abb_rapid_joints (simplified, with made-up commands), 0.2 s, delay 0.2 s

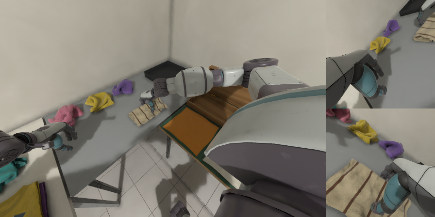R joints 74 74 -70 119 38 -54 60, 643 -357 827, 0 1 -100, 100 -1 0, 73, tips 23 9 153, 30 104 154, 6 101 154. L joints 96 53 -82 123 50 -62 45, 650 95 922, 1 0 -100, -86 50 -1, 30, tips 21 -33 153, 30 -83 155, 6 -83 155. Torso joints 452. Base. Head -45 48. Camera 185 -55 1407, 47 -47 -74, -71 -71 0
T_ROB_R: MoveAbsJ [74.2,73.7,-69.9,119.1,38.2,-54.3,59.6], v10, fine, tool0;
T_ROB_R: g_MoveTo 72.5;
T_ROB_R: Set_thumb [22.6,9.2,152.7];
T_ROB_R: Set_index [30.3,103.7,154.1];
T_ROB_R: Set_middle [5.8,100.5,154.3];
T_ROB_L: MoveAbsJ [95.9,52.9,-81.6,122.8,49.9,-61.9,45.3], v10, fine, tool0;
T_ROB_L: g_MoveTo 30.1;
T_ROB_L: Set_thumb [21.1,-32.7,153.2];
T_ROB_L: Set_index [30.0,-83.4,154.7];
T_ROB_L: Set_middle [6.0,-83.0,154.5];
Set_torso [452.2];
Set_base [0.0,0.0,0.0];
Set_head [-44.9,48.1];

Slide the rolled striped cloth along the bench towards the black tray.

T_ROB_R: MoveAbsJ [73.2,76.8,-69.4,116.5,40.5,-49.5,55.9], v150, fine, tool0;
T_ROB_R: g_MoveTo 58.0;
T_ROB_R: Set_thumb [21.5,16.2,153.0];
T_ROB_R: Set_index [30.1,97.6,154.4];
T_ROB_R: Set_middle [5.8,99.5,154.0];
T_ROB_L: MoveAbsJ [96.0,52.8,-81.6,122.8,49.9,-62.0,45.3], v10, fine, tool0;
T_ROB_L: g_MoveTo 29.9;
T_ROB_L: Set_thumb [21.2,-33.2,153.2];
T_ROB_L: Set_middle [6.1,-82.5,154.5];
Set_base [-0.1,0.0,0.0];
